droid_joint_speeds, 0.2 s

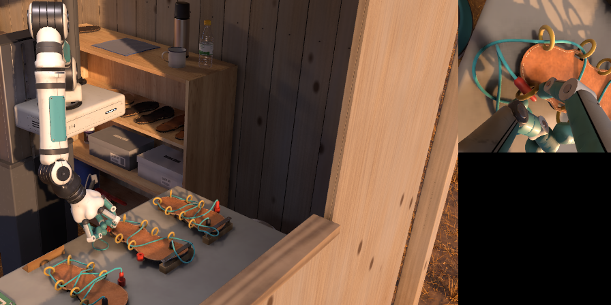R joints 45 43 118 55 41 -61, 444 -198 43, 30 46 -84, 84 -55 0, 37, tips 0 25 107, 16 -4 146, 16 22 108, -16 22 108, -15 -5 147. Torso joints 766. Base. Camera 1419 -1240 975, -44 79 -43, 85 51 7

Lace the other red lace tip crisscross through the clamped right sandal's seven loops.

[-0.01, 0.03, 0.00, 0.04, -0.02, -0.03, 0.77, 0.000, 0.000, 0.000, -0.005, 0.001, 0.004, 0.000, 0.000, 0.000, 0.000, 0.000, 0.000, 0.000, 0.000, 0.000, 0.000, 0.000, 0.000, 0.00]
